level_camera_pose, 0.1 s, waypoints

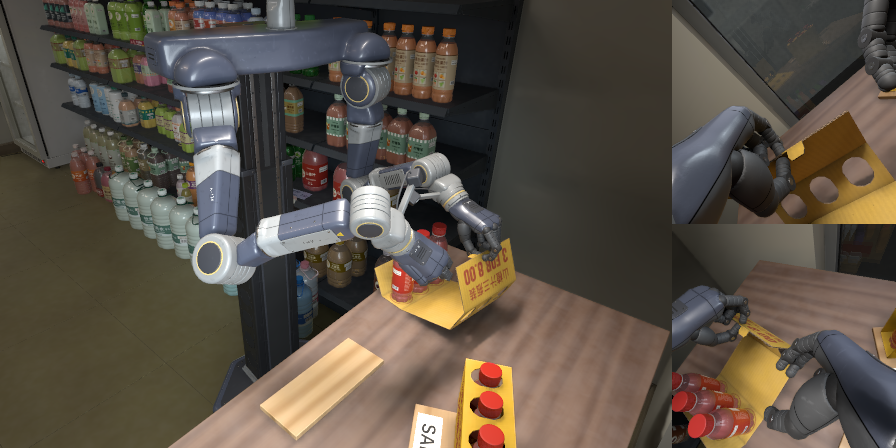R 179 519 793, 9 66 74, 85 34 -40, 44, tips 15 17 124, 24 77 125, 6 76 125, -10 40 66, -21 39 59. L 322 562 853, 24 93 -29, -59 37 72, 0, tips 18 -42 105, 19 -56 107, 6 -45 63, -10 -43 56, -22 -42 51. Base. Camera 735, 0 48 88, 100 -1 0
R545630448509566574585534460044t500500500i500500500m500500500r500500500l500500500 L580640463524593471441537572000t500500500i500500500m500500500r500500500l500500500 B500500500

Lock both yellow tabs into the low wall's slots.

R545630448509567574585534459044 L581640462523593472441537572000t502489493i503512493 B494500500
